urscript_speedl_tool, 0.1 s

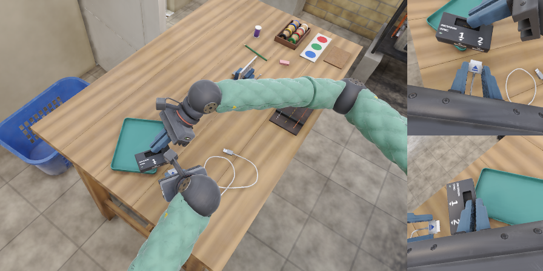R -82 710 455, -61 74 -28, -42 0 91, 6. L -24 718 373, -29 74 61, 90 0 43, 25. Camera 1614, 6 82 58, 100 -8 0

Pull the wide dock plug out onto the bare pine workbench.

speedl(in_tool([-0.001, 0.000, 0.000, 0.00, 0.00, 0.00]), a=5) # right
rq_move(255) # right
speedl(in_tool([-0.037, -0.001, 0.039, 0.14, -0.08, -0.23]), a=5) # left
rq_move(254) # left
